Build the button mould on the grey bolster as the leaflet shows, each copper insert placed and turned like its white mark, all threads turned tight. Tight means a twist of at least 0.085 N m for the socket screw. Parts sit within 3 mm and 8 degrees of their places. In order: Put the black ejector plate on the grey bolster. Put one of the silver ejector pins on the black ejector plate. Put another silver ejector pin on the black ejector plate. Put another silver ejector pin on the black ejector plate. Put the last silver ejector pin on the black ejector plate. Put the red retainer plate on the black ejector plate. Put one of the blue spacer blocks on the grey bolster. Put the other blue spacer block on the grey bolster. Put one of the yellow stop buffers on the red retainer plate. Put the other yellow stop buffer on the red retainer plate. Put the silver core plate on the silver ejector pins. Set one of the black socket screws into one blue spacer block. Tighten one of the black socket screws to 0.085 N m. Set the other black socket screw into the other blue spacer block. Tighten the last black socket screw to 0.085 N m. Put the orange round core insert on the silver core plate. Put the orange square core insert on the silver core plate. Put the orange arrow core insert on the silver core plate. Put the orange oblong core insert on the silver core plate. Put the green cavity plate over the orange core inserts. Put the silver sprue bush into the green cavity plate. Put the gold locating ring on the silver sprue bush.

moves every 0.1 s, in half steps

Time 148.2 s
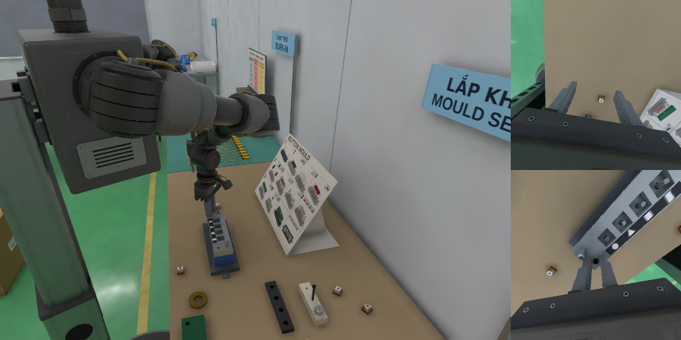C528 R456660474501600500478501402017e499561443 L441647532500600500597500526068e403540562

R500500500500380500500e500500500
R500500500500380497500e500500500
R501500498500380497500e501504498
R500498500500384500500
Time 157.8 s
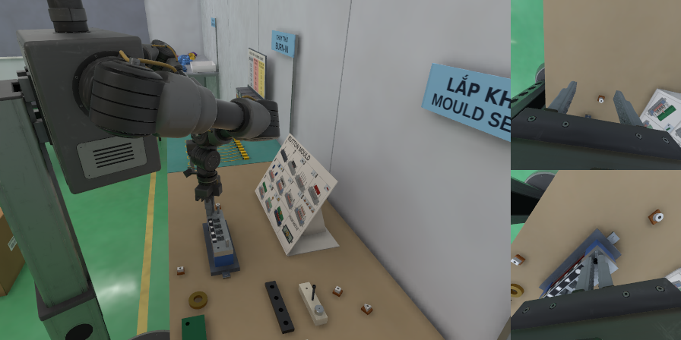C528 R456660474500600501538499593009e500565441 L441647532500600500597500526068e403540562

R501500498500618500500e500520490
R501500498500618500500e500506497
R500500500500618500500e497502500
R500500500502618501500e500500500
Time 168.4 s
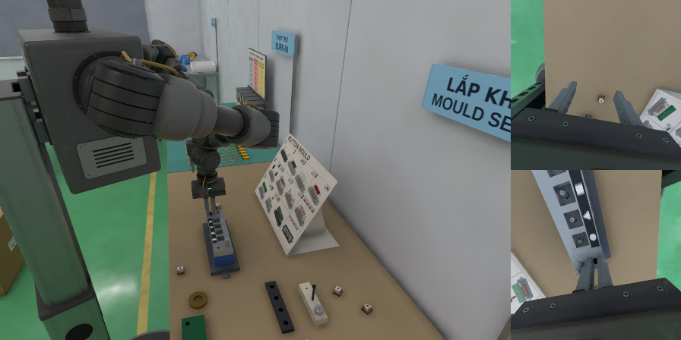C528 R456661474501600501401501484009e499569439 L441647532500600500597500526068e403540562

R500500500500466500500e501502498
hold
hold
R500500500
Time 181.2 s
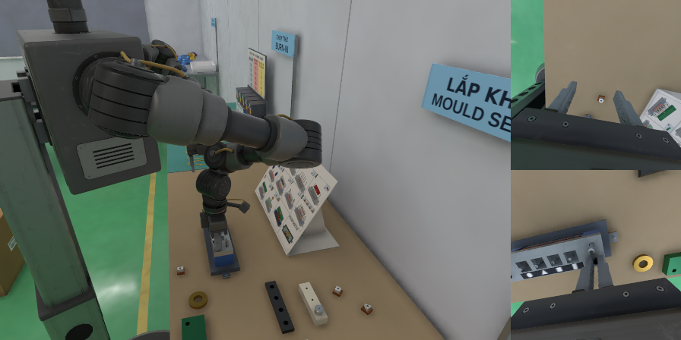C528 R468660431500600500517500401009e522568414 L441647532500600500597500526068e403541562

R500502500500624500500
R500502500500626500500e500504497
R500502500500622500500e499492509
R500502500500624500500e501494506
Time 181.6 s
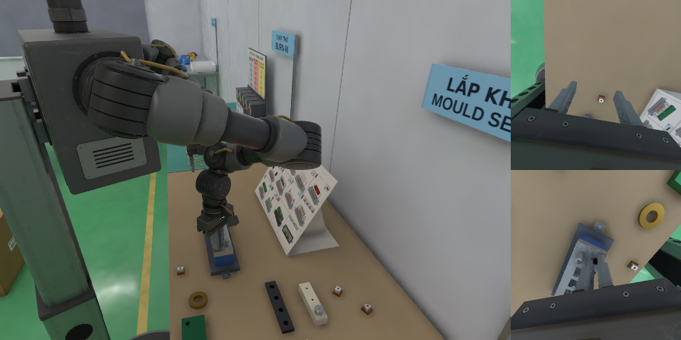C528 R468660431500600500434500425009e522569413 L441647532500600500597500526068e403540562

R500502500500622500500
R500502500500624500500
R500502500502620501500e500502497
R500502500502604501500e501488508
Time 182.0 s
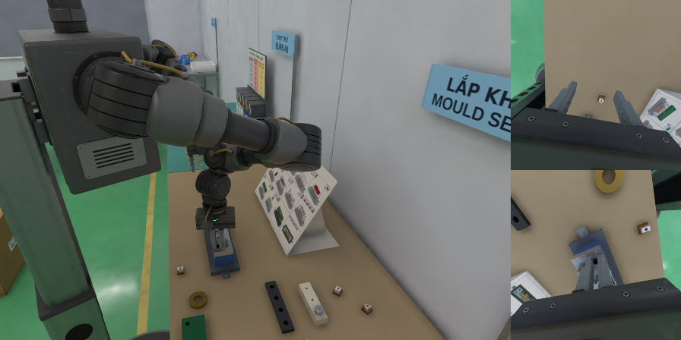C528 R468660431500600501400500502009e522570412 L441647532500600500597500526068e403540562

R500502500500580500500
R500502500500546500500
R500502500500518500500
hold
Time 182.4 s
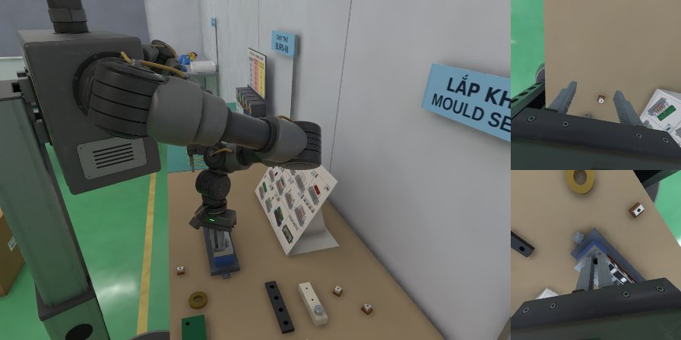C528 R468660431500600500404500530009e522569413 L441647532500600500597500526068e403541562

hold
hold
R500502500500500500510
R500502500500500500508
hold
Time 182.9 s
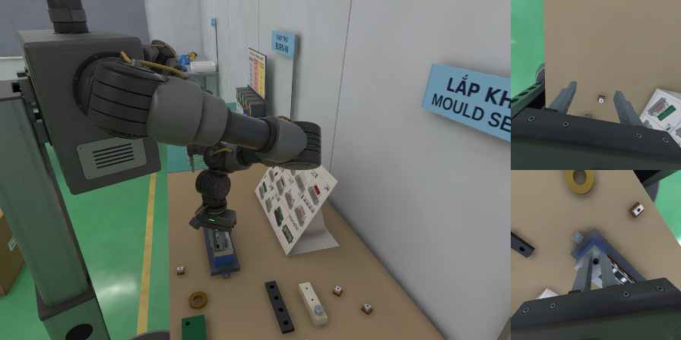C528 R468660431500600500405500530019e522569413 L441647532500600500597500526068e403541562

hold
R500498500500484500500
R500498500500458500500
R500498500500430500500
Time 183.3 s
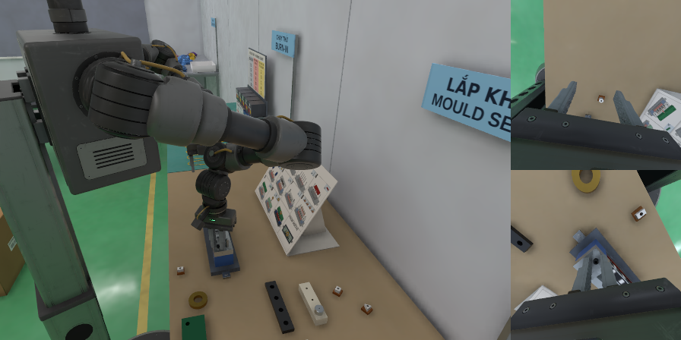C528 R468660431500600500401500516017e522569413 L441647532500600500597500526068e403541562

R500498500500406500500e500484510
R500500500500392500500
R500500500500386500500
R498500499500386500500e499486514
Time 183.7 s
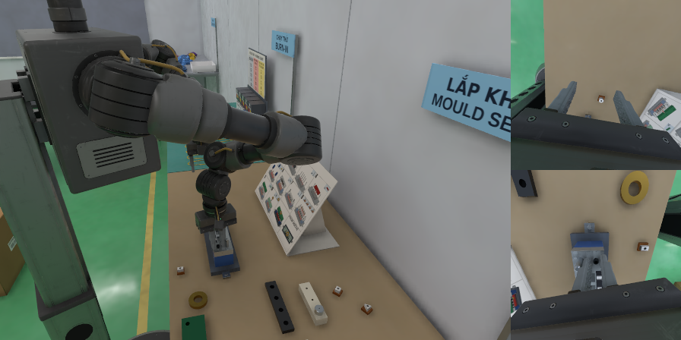C528 R468660431500600500416500446017e522566415 L441647532500600500597500526068e403540562

R501500498500386500500
R500500500500386500500
R500498500500386500500
R498500499500386500500e495484516
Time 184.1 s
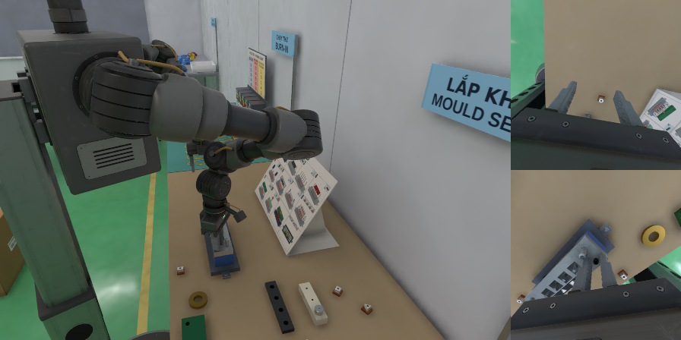C528 R468660431500600500482500402017e522564417 L441647532500600500597500526068e403540562

R500500500500386500500
R500500500500386500500e500504497
R500500500500386500500
R501500498501386498500
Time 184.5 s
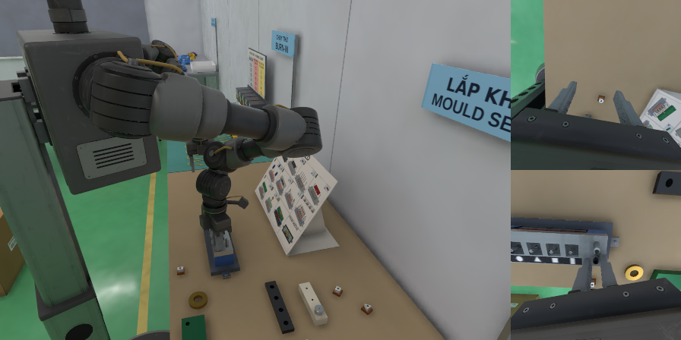C528 R468660431500600500560500420017e522563418 L441647532500600500597500526068e403541562

R502498501501386498500
R500500500500386500500e500508493
R498500499500386500500
R498500499500386500500
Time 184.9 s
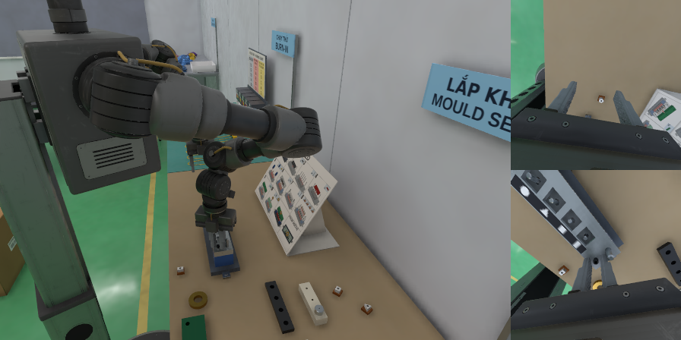C528 R468660431500600500600500490017e522563418 L441647532500600500597500526068e403541562

R500500500500386500500
R500500500500386500500e502504494
R500500500500386500500
R500500500500386500500
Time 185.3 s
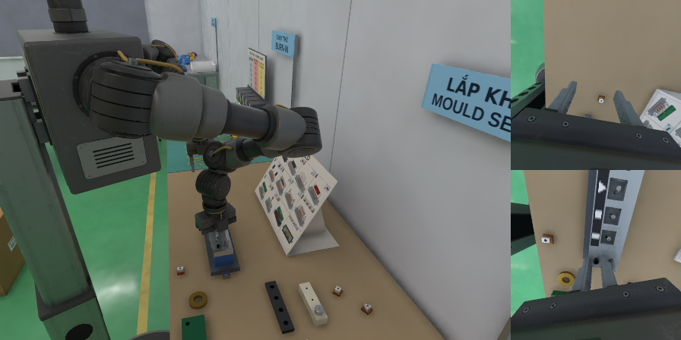C528 R468660431500600500575500566017e522563418 L441647532500600500597500526068e403540562

R500500500500384500500
R500500500500396500500e502496501
R501500498500414500500e503512485
R501500498500440500483
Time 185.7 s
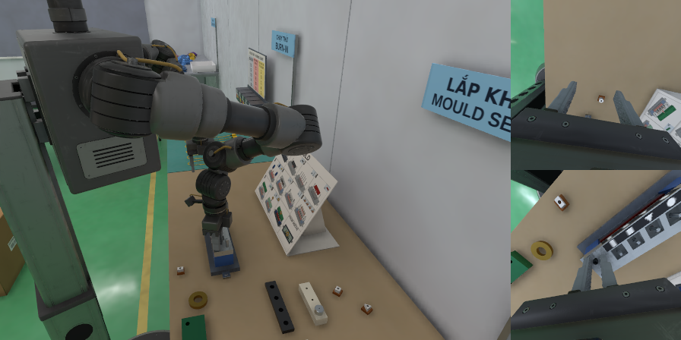C528 R468660431500600500511500599017e522563418 L441647532500600500597500526068e403540562

R500500500500472500500
R500500500
hold
hold
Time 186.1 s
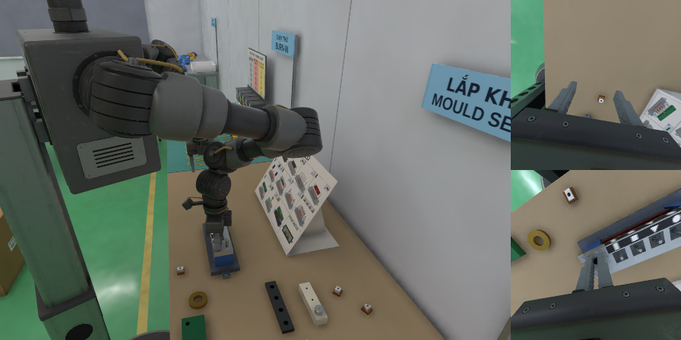C528 R468660431500600500498500600009e522563418 L441647532500600500597500526068e403540562

hold
R500500500500514500500
R500500500500540500500
R500500500500570500500
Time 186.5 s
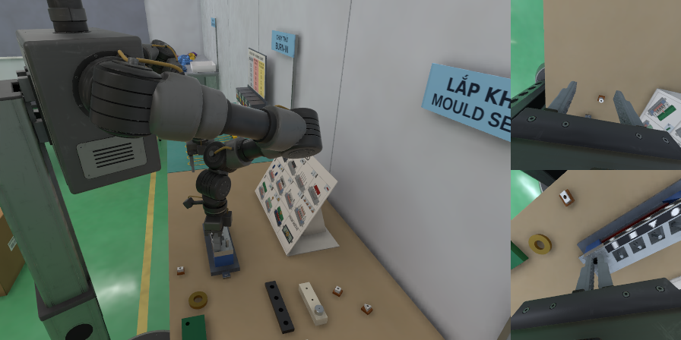C528 R468660431500600500511500599009e522563418 L441647532500600500597500526068e403540562

R500500500500596500500
R500500500500610500500
R500500500500614500500
R500500500500612500500
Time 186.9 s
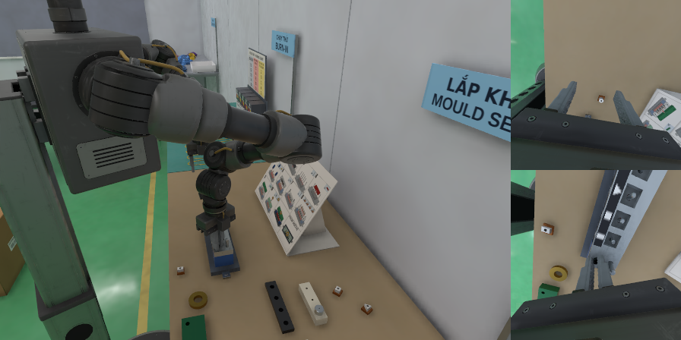C528 R468660431500600500575500566009e522567415 L441647532500600500597500526068e403540562

R500500500500614500500
R500500500500614500500
R500500500500614500500
R500500500500614500500e501506496
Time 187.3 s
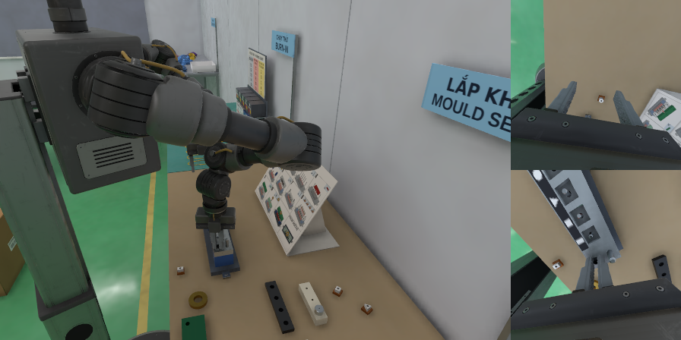C528 R468660431500600500599500489009e522570412 L441647532500600500597500526068e403540562

R500498500501614498500e503486512
R500500500501612498500
R500500500500614500500e500500500
R500500500500616500500
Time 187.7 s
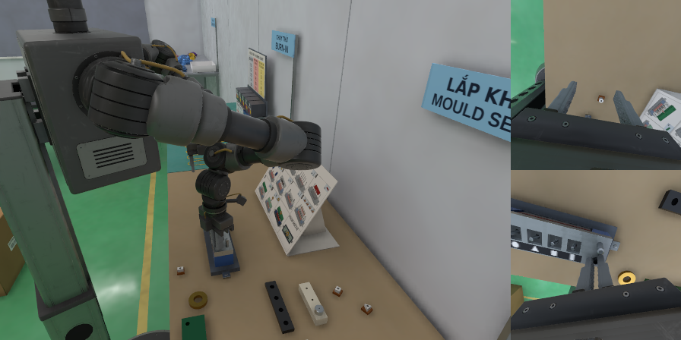C528 R468660431500600500560500420009e522569413 L441647532500600500597500526068e403540562

R500500500500614500500e500500500
R500500500500612500500e500492507
R500500500500614500500
R500500500500614500500e501504496
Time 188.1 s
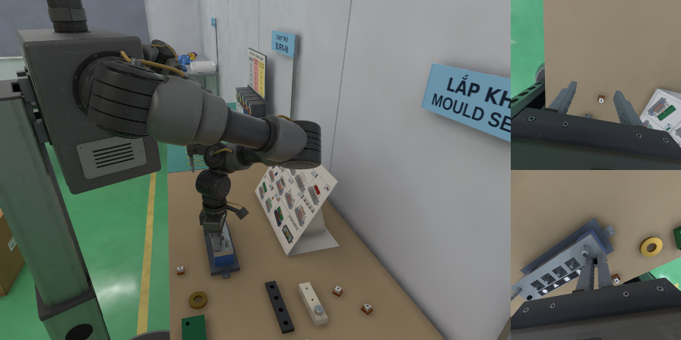C528 R468660431500600500482500402009e522569413 L441647532500600500597500526068e403540562

R501500498500614500500
R501500498500614500500e501494506
R501500498500614500500e501490508
R501500498500616500500
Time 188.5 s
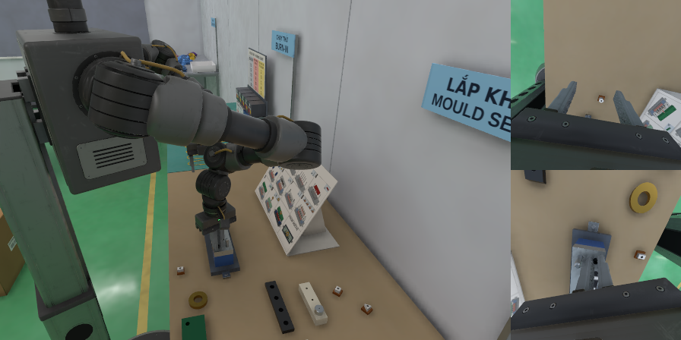C528 R468660431500600500415500447009e522569413 L441647532500600500597500526068e403541562

R501500498500614500500e500506493
R501500498500604500500
R500500500500586500500
R500500500500560500500
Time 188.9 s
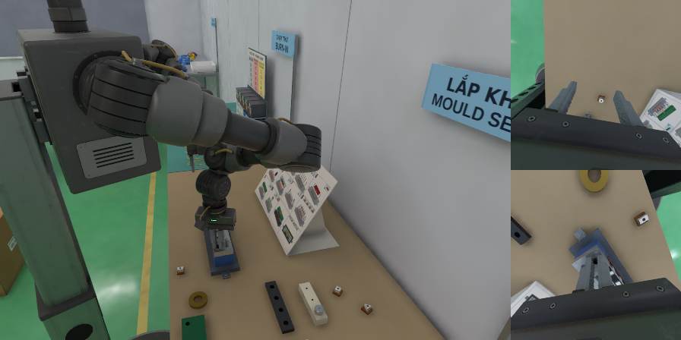C528 R468660431500600500402500518009e522571412 L441647532500600500597500526068e403540562

R500500500500528500500
hold
hold
R500500500500500500510
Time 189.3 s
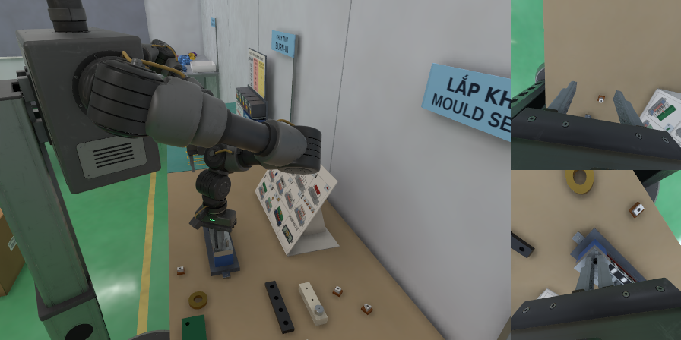C528 R468660431500600500405500530009e522571411 L441647532500600500597500526068e403540562

R500500500500500500508
hold
hold
R498498499500496500500
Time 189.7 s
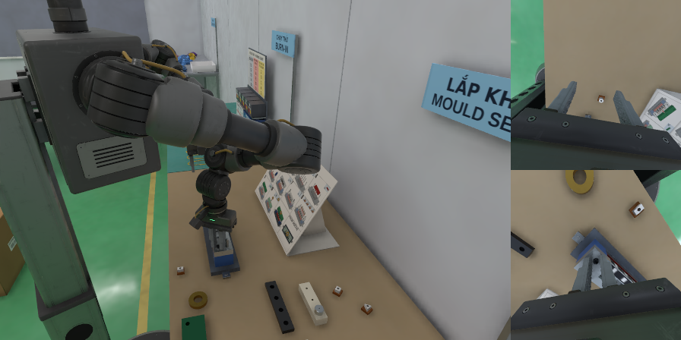C528 R468660431500600500405500530017e522571411 L441647532500600500597500526068e403540562

R498498499500472500500
R500498500500444500500
R500500500500418500500e503488510
R500500500500398500500
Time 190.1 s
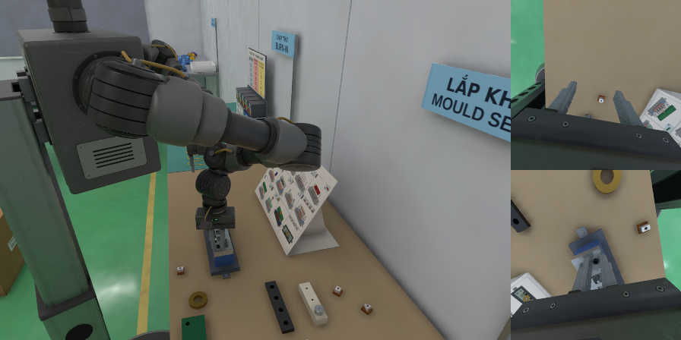C528 R468660431500600500401500485017e522570412 L441647532500600500597500526068e403540562

R500500500500388500500
R500498500500386500500
R500500500500386500500e502484511
R501500498500388500500
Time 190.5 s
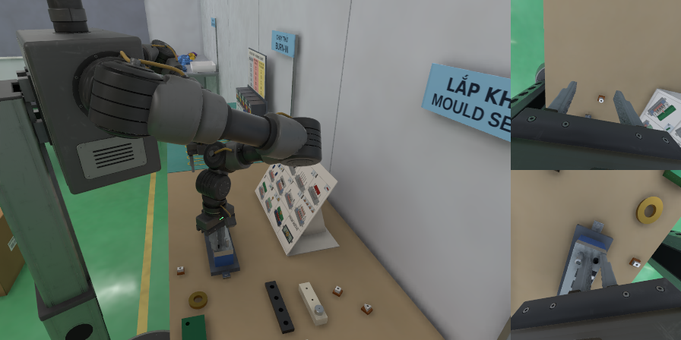C528 R468660431500600500444500417017e522567414 L441647532500600500597500526068e403540562

R501500498500386500500
R498500499500386500500
R500500500500384500500e498482516
R500498500500386500500
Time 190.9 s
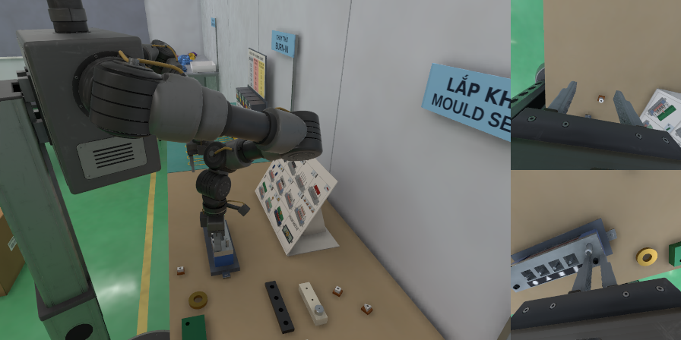C528 R468660431500600500523500403017e522564417 L441647532500600500597500526068e403540562

R500498500500388500500
R500500500500388500500
R500500500500386500500e499500502
R500500500500386500500e501506496
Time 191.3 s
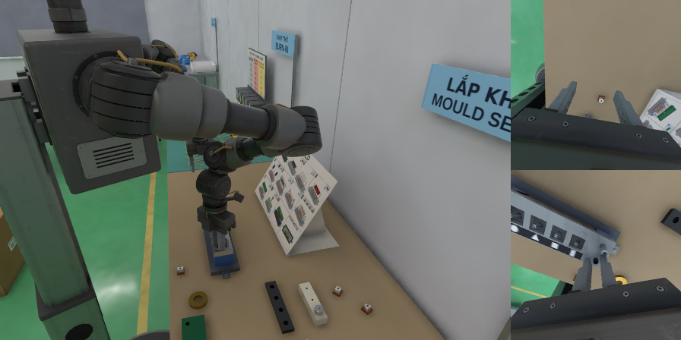C528 R468660431500600500587500450017e522562419 L441647532500600500597500526068e403540562

R500500500500386500500
R500500500500386500500
R500500500500386500500
R500500500500386500500e503506492
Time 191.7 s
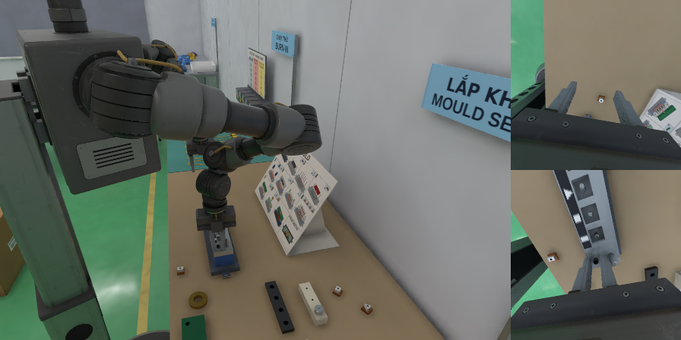C528 R468660431500600500596500529017e521562420 L441647532500600500597500526068e403540562

R500500500500386500500
R501500498502386501500
R501500498500386500500
R500500500500388500500e502506494
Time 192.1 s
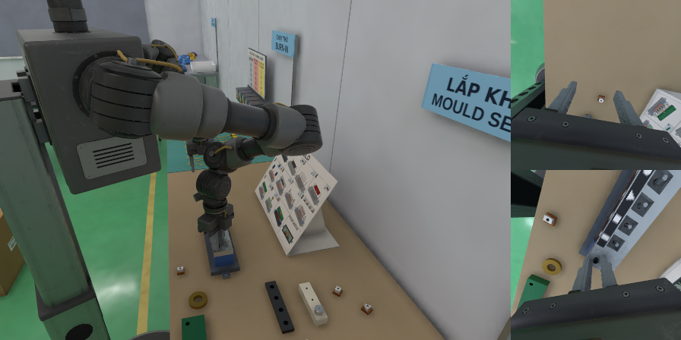C528 R468660431500600500543500590017e522562419 L441647532500600500597500526068e403540562

R499500502500404500500
R500500500500426500484
R500498500500458500500
hold
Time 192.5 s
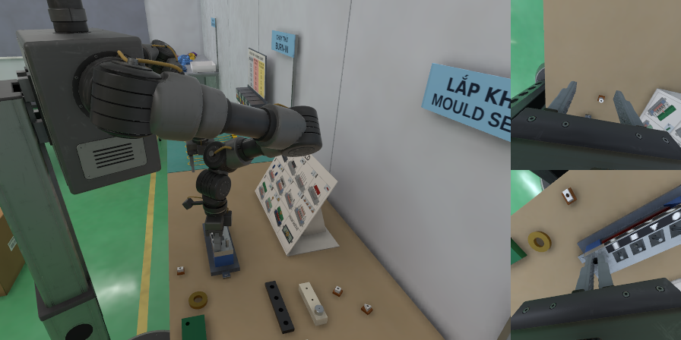C528 R468660431500600500500500600009e522562419 L441647532500600500597500526068e403540562

R500500500500498500500
R500500500500504500500
R500500500500528500500
R500500500500556500500
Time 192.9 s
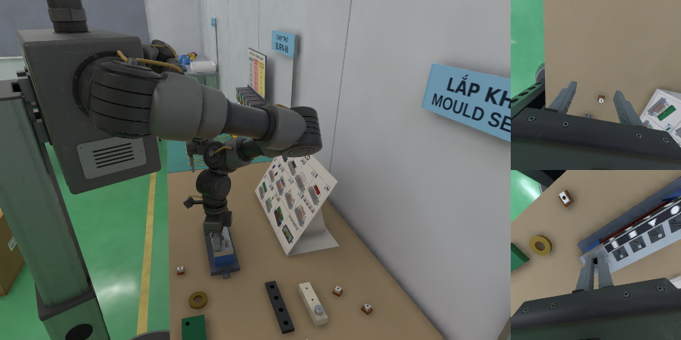C528 R468660431500600500513500599009e522563418 L441647532500600500597500526068e403540562

R500500500500584500500
R500500500500602500500
R500500500500612500500
R500500500500616500500
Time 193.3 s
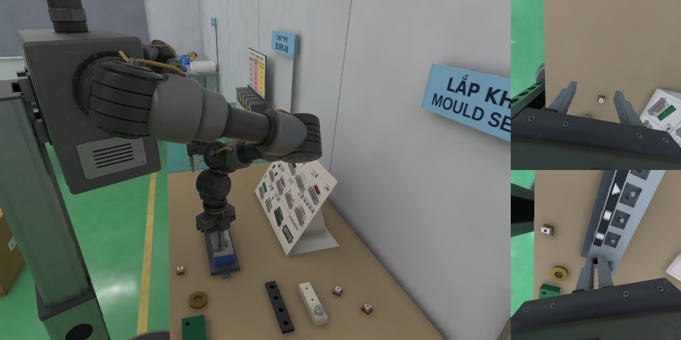C528 R468660431500600500576500565009e522566416 L441647532500600500597500526068e403540562

R500498500500614500500
R500498500500614500500
R500498500500616500500e500508493
R500498500501614498500
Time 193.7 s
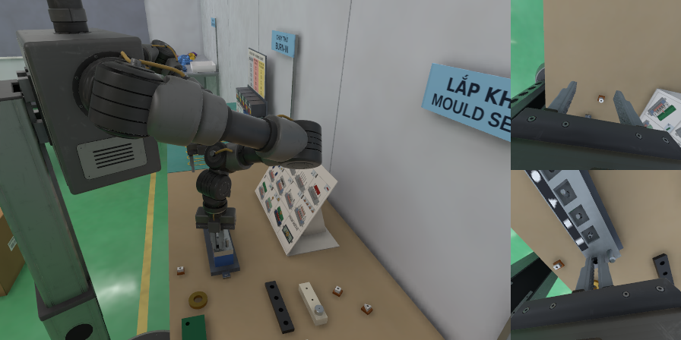C528 R468660431500600500599500487009e522568413 L441647532500600500597500526068e403540562

R500498500501614498500
R500498500500614500500e499504494
R500500500500614500500e501488508
R502500501500612500500
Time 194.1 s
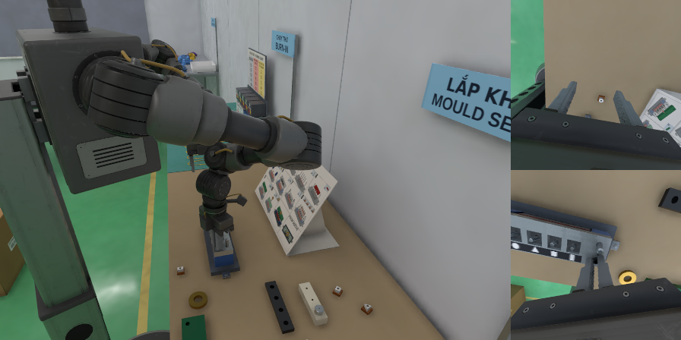C528 R468660431500600500558500419009e522569413 L441647532500600500597500526068e403540562

R502500501500614500500
R502500501500616500500e499508494
R500500500500616500500e500494507
R500500500500616500500e499488512
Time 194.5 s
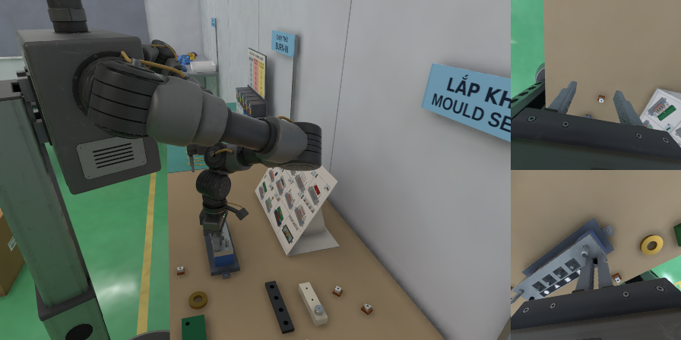C528 R468660431500600500479500402009e522569413 L441647532500600500597500526068e403540562

R501500498500612500500
R501500498500612500500
R501500498500614500500e499508494
R501500498500614500500e500490510
